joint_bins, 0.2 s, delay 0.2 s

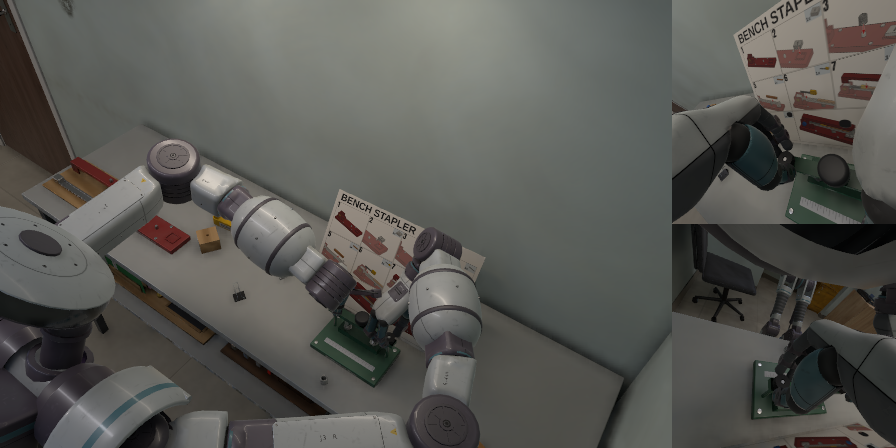R joints 111 53 -83 85 118 -108 -117, 670 -331 113, -2 1 -100, -90 43 2, 21, tips 22 37 154, 34 79 155, 9 78 155. L joints 126 3 -103 98 67 -103 133, 670 -172 115, 1 1 -100, -77 -63 -1, 22, tips 22 -37 154, 34 -79 154, 9 -78 155. Torso joints 393. Base. Camera -37 -653 1250, 58 40 -71, 58 -82 1

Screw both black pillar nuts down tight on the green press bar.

126 138 130 133 137 154 166 8 129 136 126 128 124 127 128 125 126 131 139 125 143 112 154 91 12 128 121 126 127 128 127 128 132 127 128 128 128 128
